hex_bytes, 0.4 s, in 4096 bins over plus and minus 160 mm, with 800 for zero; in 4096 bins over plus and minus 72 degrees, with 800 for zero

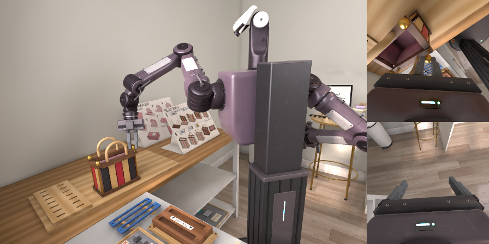R 711 548 1198, 48 73 49, 71 0 -70, 110. L -246 357 900, 2 97 -25, 100 0 8, 17. Base. Camera 542, -2 27 96, 100 6 0

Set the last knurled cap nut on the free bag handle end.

8008008008008008000008318087FB800800800FFF800800800
